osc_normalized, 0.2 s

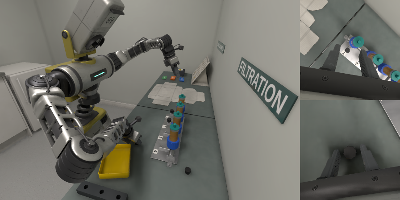R 280 9 23, 12 48 -87, 97 -25 0, 43. L 427 335 329, 36 21 -91, 50 -86 0, 41. Base. Camera 534 -532 594, -27 84 -46, 95 31 1

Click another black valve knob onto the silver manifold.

[0.000, 0.000, 0.000, 0.000, 0.000, 0.000, 0.78, 0.000, 0.000, 0.000, 0.000, 0.000, 0.000, 0.25, 0.000, 0.000, 0.000]
